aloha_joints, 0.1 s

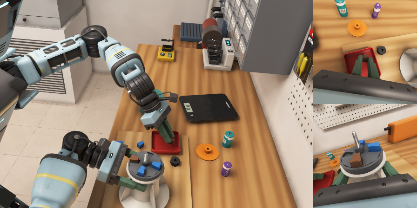R joints 113 3 -91 100 7 -95 -88, 596 75 101, 96 3 -26, 3 -100 -1, 79. L joints 138 55 -108 103 -103 56 40, 626 284 56, 54 -13 -83, -24 -97 0, 16. Torso joints 353. Base. Camera 703 -403 729, -15 78 -61, 97 23 5
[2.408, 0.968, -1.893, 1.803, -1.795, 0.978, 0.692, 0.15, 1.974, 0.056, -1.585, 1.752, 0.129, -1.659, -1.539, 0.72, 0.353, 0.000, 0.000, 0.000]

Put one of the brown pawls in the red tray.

[2.390, 0.965, -1.927, 1.817, -1.858, 0.944, 0.762, 0.24, 1.973, 0.054, -1.588, 1.749, 0.128, -1.660, -1.539, 0.64, 0.354, 0.000, 0.000, 0.000]
